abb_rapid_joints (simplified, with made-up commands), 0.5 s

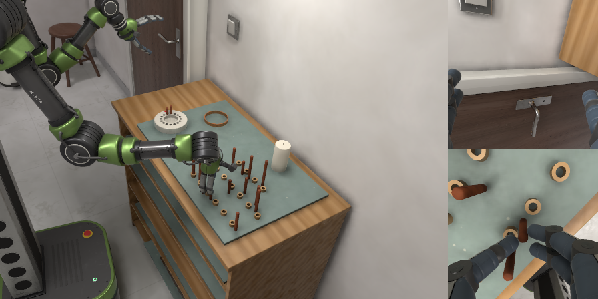R joints 24 18 82 39 -89 107, 578 -371 928, 0 0 -100, -62 -79 0, 10, tips 0 -14 145, 12 13 147, -12 14 146. L joints 12 2 132 0 -106 0, 576 326 1161, 91 19 -38, -37 -8 -93, 126, tips 0 75 145, 12 -74 147, -12 -74 147. Torso joints 731. Base. Camera 229 -1209 1825, 33 70 -63, 92 -37 6
T_ROB_R: MoveAbsJ [24.5,18.3,81.9,38.9,-89.2,106.9], v10, fine, tool0;
T_ROB_R: g_MoveTo 10.3;
T_ROB_R: Set_thumb [0.0,-14.0,145.2];
T_ROB_R: Set_index [11.5,13.1,146.7];
T_ROB_R: Set_middle [-11.5,13.6,146.2];
T_ROB_L: MoveAbsJ [12.2,2.2,132.0,0.3,-106.2,0.2], v10, fine, tool0;
T_ROB_L: g_MoveTo 126.1;
T_ROB_L: Set_thumb [0.0,75.2,145.4];
T_ROB_L: Set_index [11.5,-74.1,146.5];
T_ROB_L: Set_middle [-11.5,-74.1,146.5];
Set_torso [731.2];
Set_base [0.0,0.0,0.0];

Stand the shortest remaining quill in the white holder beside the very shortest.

T_ROB_R: MoveAbsJ [24.4,18.2,81.8,38.8,-89.0,106.9], v10, fine, tool0;
T_ROB_R: g_MoveTo 4.6;
T_ROB_R: Set_thumb [0.0,-12.8,145.4];
T_ROB_R: Set_index [11.5,11.0,146.1];
T_ROB_R: Set_middle [-11.5,7.2,146.3];
